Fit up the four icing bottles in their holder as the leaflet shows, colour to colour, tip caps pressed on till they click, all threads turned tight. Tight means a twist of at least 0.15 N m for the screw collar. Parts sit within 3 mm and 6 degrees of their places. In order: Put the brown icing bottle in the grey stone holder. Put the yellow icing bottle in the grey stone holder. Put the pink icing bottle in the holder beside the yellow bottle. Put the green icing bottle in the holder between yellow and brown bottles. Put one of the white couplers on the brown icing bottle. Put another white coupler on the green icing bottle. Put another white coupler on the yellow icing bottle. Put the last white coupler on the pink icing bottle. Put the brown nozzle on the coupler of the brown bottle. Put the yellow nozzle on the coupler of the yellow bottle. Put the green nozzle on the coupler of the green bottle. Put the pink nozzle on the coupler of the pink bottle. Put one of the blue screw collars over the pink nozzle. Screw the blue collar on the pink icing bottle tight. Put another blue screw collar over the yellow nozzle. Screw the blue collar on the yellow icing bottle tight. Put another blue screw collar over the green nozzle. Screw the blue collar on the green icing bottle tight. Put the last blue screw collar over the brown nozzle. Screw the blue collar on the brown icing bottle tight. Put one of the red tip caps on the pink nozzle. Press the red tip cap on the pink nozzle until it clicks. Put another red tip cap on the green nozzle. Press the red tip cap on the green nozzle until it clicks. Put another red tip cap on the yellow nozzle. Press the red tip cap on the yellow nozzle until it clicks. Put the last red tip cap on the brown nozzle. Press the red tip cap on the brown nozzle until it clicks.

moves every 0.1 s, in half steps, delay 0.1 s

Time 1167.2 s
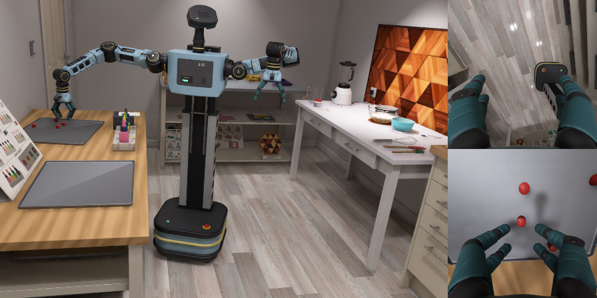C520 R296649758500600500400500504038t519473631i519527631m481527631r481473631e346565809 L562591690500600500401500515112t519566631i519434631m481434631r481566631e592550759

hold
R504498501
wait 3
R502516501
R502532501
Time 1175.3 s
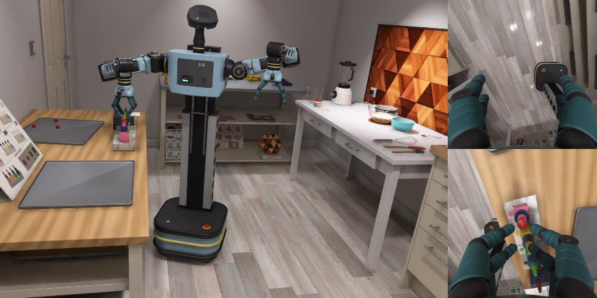C520 R396619685500600500400500504023t519480631i519520631m481518630r481483630e360583750 L562591690500600500401500515112t519566631i519434631m481434631r481566631e592550760

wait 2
Rt500505500i500496500m500495500r500504500
hold
Rt500505500r500504500
Rt500505500i500496500m500495500r500504500
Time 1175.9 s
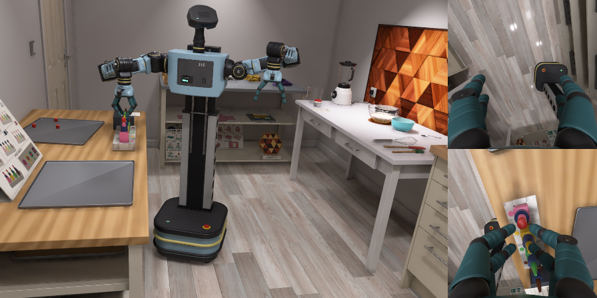C520 R396619685500600500400500504018t519484631i519517631m481516631r481482631e360583750 L562591690500600500401500515112t519566631i519434631m481434631r481566631e592550760

Rt500505500i500496500m500495500r500504500
Rm500495500r500504500
Rt500503500i500496500r500504500
Rt500501500i500499500m500499500r500501500
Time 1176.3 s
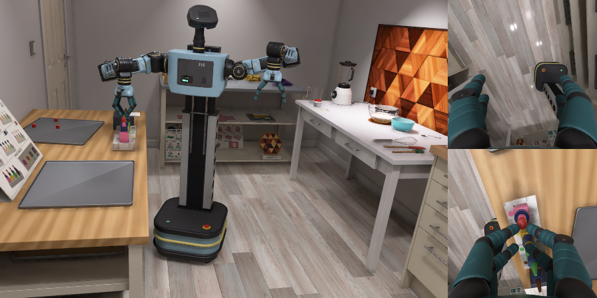C520 R396619685500600500400500504008t519489631i519513631m481511631r481487631e360583750 L562591690500600500401500515112t519566631i519434631m481434631r481566631e592550760

Rt500504498i500494498m500494497r500506498
Rt500501500i500498500m500499500r500502500
Rt500503499i500496499m500495499r500504499
Rt500505498i500492497m500492497r500508497
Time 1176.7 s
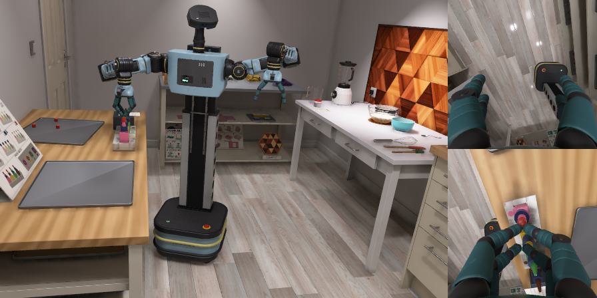C520 R396619685500600500400500504001t519492630i519509630m481507630r481491630e360583750 L562591690500600500401500515112t519566631i519434631m481434631r481566631e592550760

R499504504t500498501i500501501m500502501r500499501
R499510504t500497501
R497516503
R499520502i500501501
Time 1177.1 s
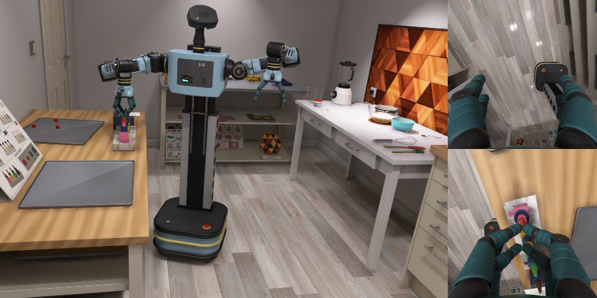C520 R396620685500600500400500504002t519491631i519509630m481508631r481491631e360583750 L562591690500600500401500515112t519566631i519434631m481434631r481566631e592550760

R499520502
R499518502
R497518501
R497518501t500499501
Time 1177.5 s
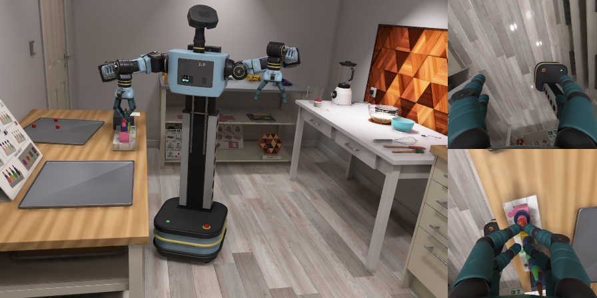C520 R396621685500600499400500504002t519491630i519510631m481509631r481490631e360584751 L563591691500600500401500515112t519566631i519434631m481434631r481566631e592550759

hold
hold
R497504501t500491502i500507501m500507500r500493500
R497492501t500478501i500520500m500518500r500483500
R497480501t500475501i500523500
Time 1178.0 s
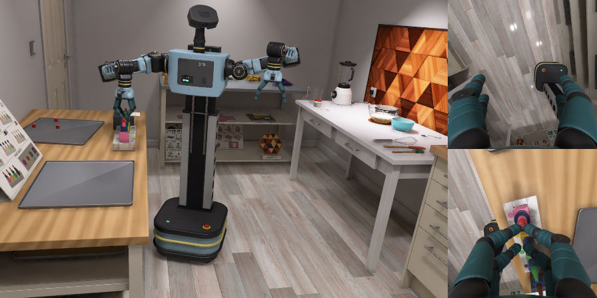C520 R396621685500600498400500504003t519491630i519510631m481510631r481489631e360584751 L563591691500600500401500515112t519566631i519434631m481434631r481566631e592550759

R492466504m500512500
R470464522t500498500i500505500
R438472541t500505500i500498500
R404492557i500496500
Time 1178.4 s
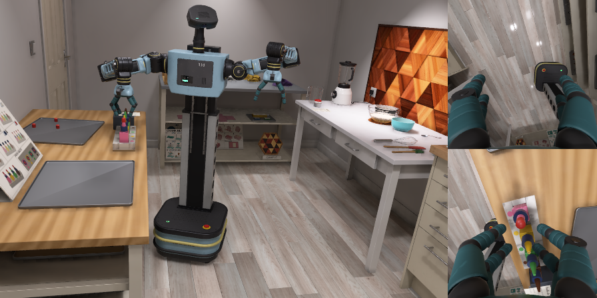C520 R395618686500600500400500504047t519467631i519531631m481526631r481474631e359583751 L562591690500600500401500515112t519566631i519434631m481434631r481566631e592550760

R381514571e439486598
R366530577
R363538580i500499500
R362542582
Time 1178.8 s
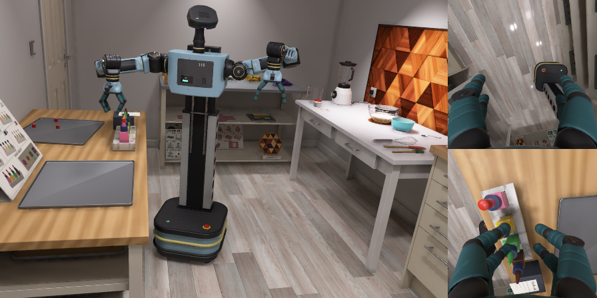C520 R378618696500600499400500504038t519473632i519527631m481526631r481474631e350581766 L562591690500600500401500515112t519566631i519434631m481434631r481566631e592550760

R364544582
R362544582
R362544582
R362544582
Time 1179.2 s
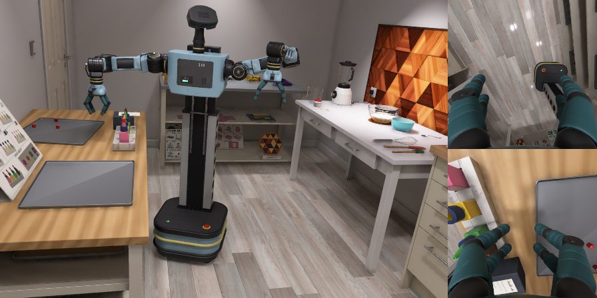C520 R355626709500600500400500504038t519473632i519527631m481526631r481474631e344578785 L562591690500600500401500515112t519566631i519434631m481434631r481566631e592550759

R363544580
R363544580
R363544580
R365544580
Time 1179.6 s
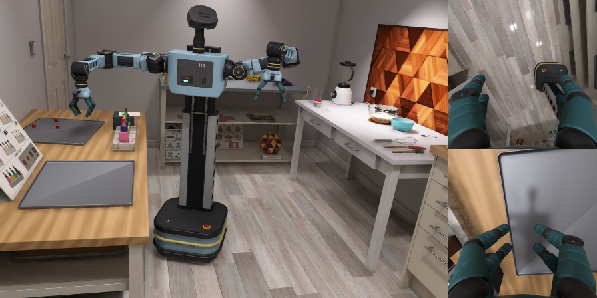C520 R332633722501600500400501504038t519473632i519527631m481526631r481474631e344573797 L562591690500600500401500515112t519566631i519434631m481434631r481566631e592550759

R370544578
R380540573
R393536564
R411532553
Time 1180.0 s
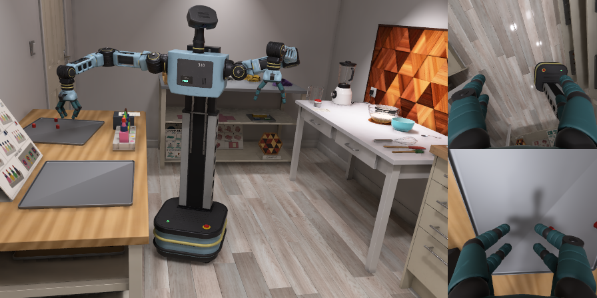C520 R311641734501600500400501504038t519473632i519527631m481526631r481473631e344571802 L562591690500600500401500515112t519566631i519434631m481434631r481566631e592550759

R427530544
R447530533
R464528522
R481520513
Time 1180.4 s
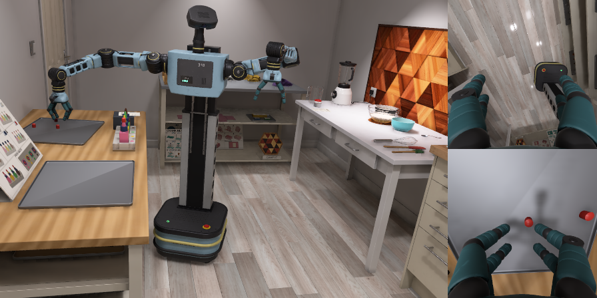C520 R297646742501600500400501504038t519473632i519527631m481526631r481474631e344573800 L562591690500600500401500515112t519566631i519434631m481434631r481566631e592550759

R492512506
hold
hold
hold
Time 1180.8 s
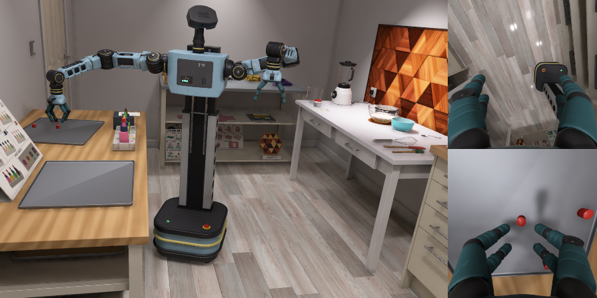C520 R294649744500600500400500504038t519473632i519527631m481526631r481473631e344574799 L562591690500600500401500515112t519566631i519434631m481434631r481566631e592550759

hold
hold
R504498501
R504498499
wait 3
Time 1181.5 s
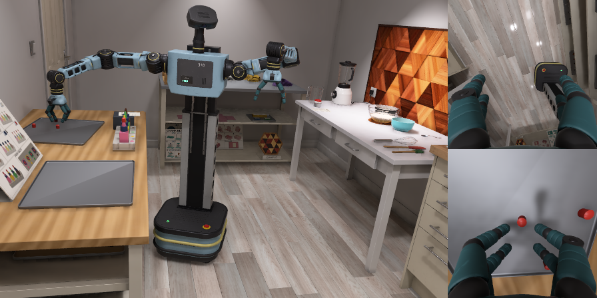C520 R295649744500600500400500504038t519473632i519527631m481526631r481473631e344574799 L562591690500600500401500515112t519566631i519434631m481434631r481566631e592550759

hold
R502516501
R504534501
R504544501
R501538503
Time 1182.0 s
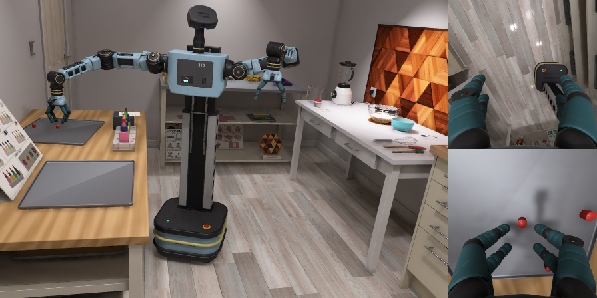C520 R295651743500600500400500504038t519473632i519527631m481526631r481473631e344575798 L562591690500600500401500515112t519566631i519434631m481434631r481566631e592550759

R499524502
hold
hold
hold
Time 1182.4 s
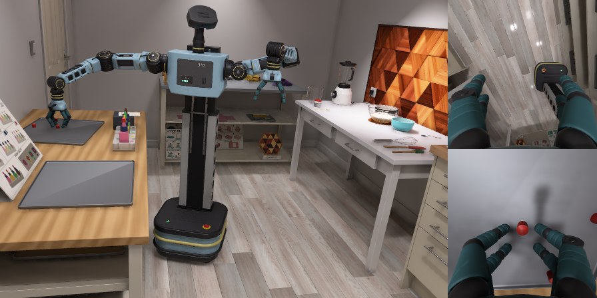C520 R295656743500600500400500504038t519473632i519527631m481526631r481473631e344576797 L562591690500600500401500515112t519566631i519434631m481434631r481566631e592550759

hold
Rt500513500i500488500m500488500r500512500
hold
Rt500512500i500488500m500488500r500512500
Ri500495500m500494500r500505500
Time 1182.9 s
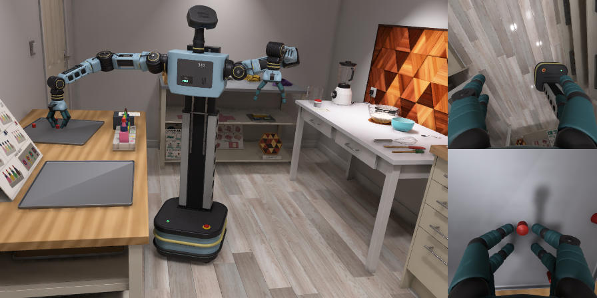C520 R295656743500600500400500504022t519482632i519520631m481519631r481480631e344576797 L562591690500600500401500515112t519566631i519434631m481434631r481566631e592550759

Rt500502499i500499499m500498499
Rt500505498i500494498m500495498r500505498
Rt500508497i500489496m500491496r500509496
Rt500508496i500486495m500489495r500511495
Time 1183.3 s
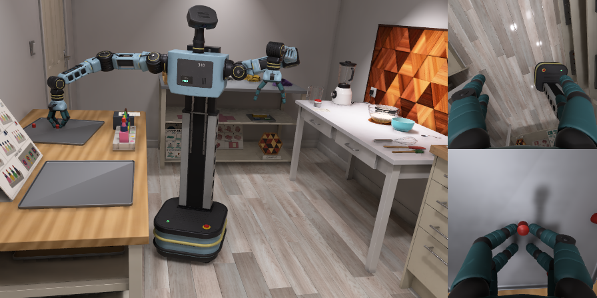C520 R295656743500600500400500504015t519486631i519517631m481513631r481486631e344576797 L562591690500600500401500515112t519566631i519434631m481434631r481566631e592550759

R511486499t500509496i500485494m500491496r500509496
R525464495t500509497
R552444489500498500500
R584434481500496500500
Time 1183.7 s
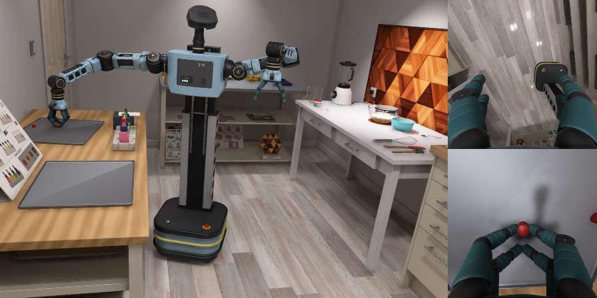C520 R296655743500600500400500504012t519487630i519516631m481506628r481493628e344575798 L562591690500600500401500515112t519566631i519434631m481434631r481566631e592550759

R615432474501494498500
R636432470501494498500
R647432468499492497500
R651434467499492497500
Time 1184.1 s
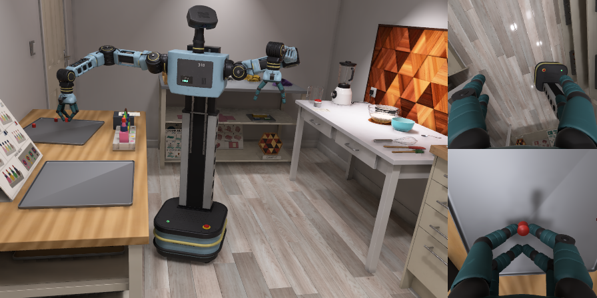C520 R312644739499600500400499501012t519487631i519516631m481506628r481493628e345569805 L562591690500600500401500515112t519566631i519434631m481434631r481566631e592550759

R652434465501490498500
R652434465501490498500t500508497i500487495m500496499r500504499
R652434465501490498500
R652434465501492496500
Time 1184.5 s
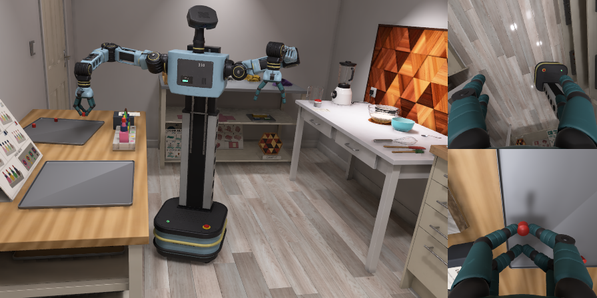C520 R336633733499600500400499496012t519487631i519516631m481506628r481493628e346565808 L562591690500600500401500515112t519566631i519434631m481434631r481566631e592550759

R650436466501492496500
R647438468501492496500t500507498i500488496m500497499r500503499
R640446469501492498500i500489496m500498499r500502499
R631456471501492498500t500506498m500499500e495542412
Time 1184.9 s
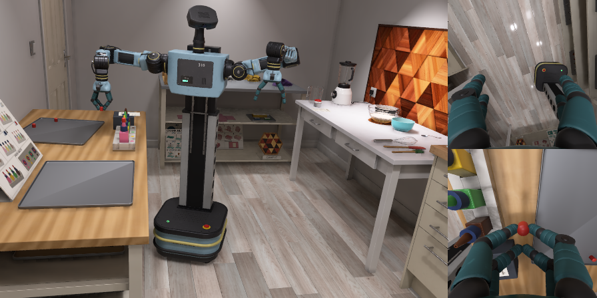C520 R361623727499600500400499491012t519487631i519516631m481506628r481493628e344569802 L562591690500600500401500515112t519566631i519434631m481434631r481566631e592550759

R618468473i500491497r500500499e499538411
R602482478501494498500t500505498i500492497m500501500r500499500e505528418
R580494481t500504498m500501500
R558506489i500493498r500499501
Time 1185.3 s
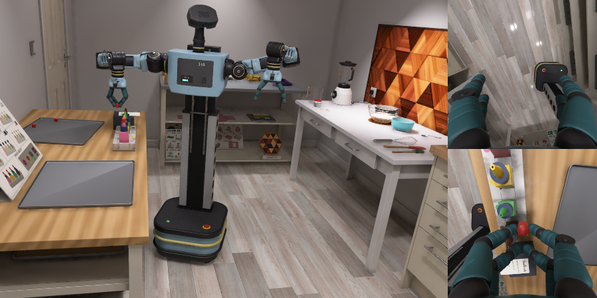C520 R381617722500600500401500488013t519487631i519516631m481507629r481492628e344576788 L562591690500600500401500515112t519566631i519434631m481434631r481566631e592550759

R538512493t500505498i500491497m500499500r500501500
R520512498t500508497i500487495m500496498r500505498
Rt500509497i500486495m500494498r500506498
Ri500486495r500506498
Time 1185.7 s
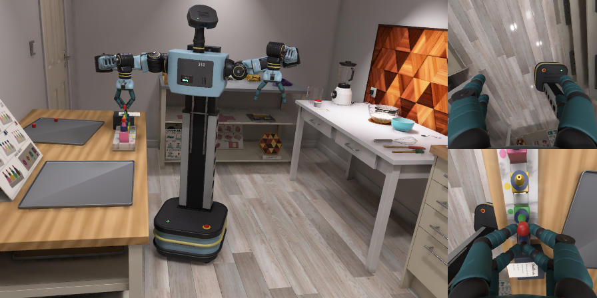C520 R389618720500600500401500487013t519487631i519516631m481507629r481492629e345579781 L562591690500600500401500515112t519566631i519434631m481434631r481566631e592550759

hold
Rt500508497i500487495m500496498r500504498
Rt500507498i500488496m500498499r500502499
Rt500506498i500490496m500499499r500501499
Ri500490497
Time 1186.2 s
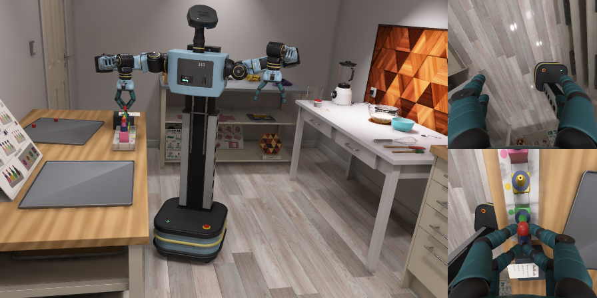C520 R389619720500600500401500487013t519487631i519516631m481506629r481493629e345579781 L562591690500600500401500515112t519566631i519434631m481434631r481566631e592550759

Rt500506498i500491497m500500499r500500499
R499500504
Rm500499500
Rt500507497i500488496m500497499r500503499
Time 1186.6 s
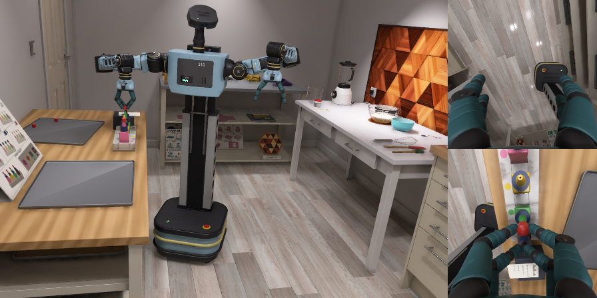C520 R389619720500600500401500487013t519487631i519516631m481507628r481492628e345579781 L562591690500600500401500515112t519566631i519434631m481434631r481566631e592550759

Rt500508497i500487495m500495499r500504499
hold
hold
R499504502m500497499
R501508503t500507498i500489496m500498499r500502499
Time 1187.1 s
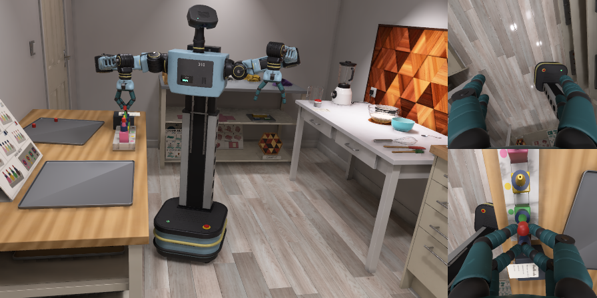C520 R389619720500600500401500487012t519487631i519516631m481506629r481493628e345579782 L562591690500600500401500515112t519566631i519434631m481434631r481566631e592550759

R501516503t500506498m500499499
R501518503i500490496m500500499r500501499
R499520502t500505498i500491497r500501500
R499518502m500501500r500500501
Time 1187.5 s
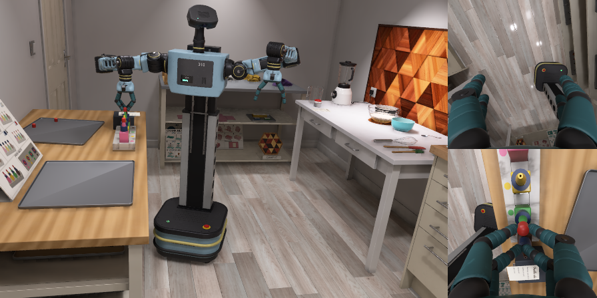C520 R389621720500600500401500487013t519487631i519516631m481507628r481493628e345579782 L562591690500600500401500515112t519566631i519434631m481434631r481566631e592550759

R499514502t500506498i500490497m500499500r500501500
R499510502i500489496m500498499r500502499
R499506502t500507498
Ri500490496
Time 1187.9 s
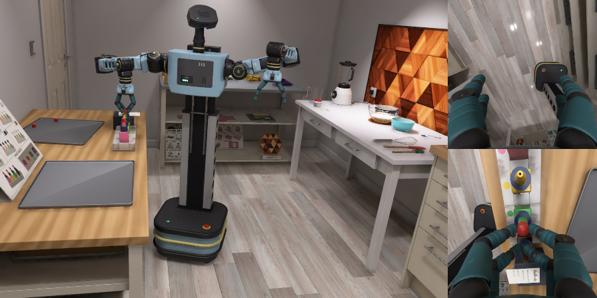C520 R389624720500600500401500487013t519487631i519516631m481507628r481493629e345579782 L562591690500600500401500515112t519566631i519434631m481434631r481566631e592550759

Rt500506498m500499500
hold
Ri500491497r500499500
Rt500505498i500492497m500500501
Rt500503499i500496499m500500499
R499498502t500501500i500499500m500500499r500501500
